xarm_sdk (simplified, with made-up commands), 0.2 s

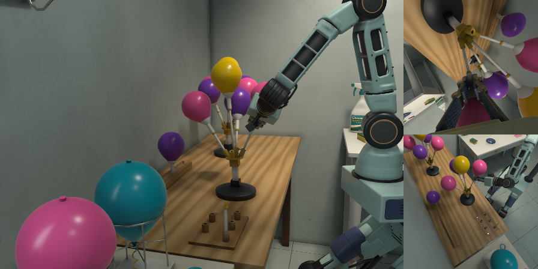R 370 -214 267, 4 -89 -46, 91 -16 39, 13. Base. Camera 591 1079 517, -2 -98 -22, -100 3 -3
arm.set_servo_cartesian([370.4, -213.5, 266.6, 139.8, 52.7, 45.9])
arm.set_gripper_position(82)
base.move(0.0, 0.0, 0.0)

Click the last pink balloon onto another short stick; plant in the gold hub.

arm.set_servo_cartesian([372.5, -214.3, 261.4, 139.7, 52.7, 45.9])
arm.set_gripper_position(0)
base.move(0.0, -0.1, 0.0)
